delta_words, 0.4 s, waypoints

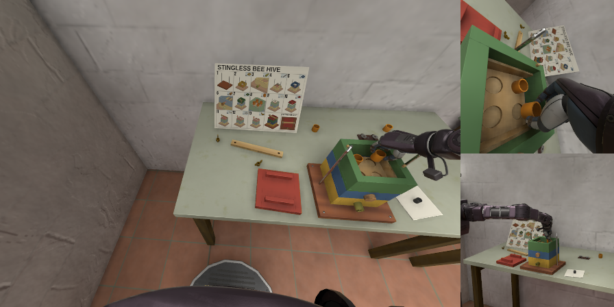R 477 451 338, 24 95 21, -65 0 76, 14, tips 13 21 104, 12 59 106, 5 37 54, -9 36 48, -18 35 44. Base. Camera 644, 0 80 60, 100 0 0

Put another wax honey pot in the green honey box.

R left 1 down 18 away 1 close 14t499507498i502492498m500500500r500500500l500499500
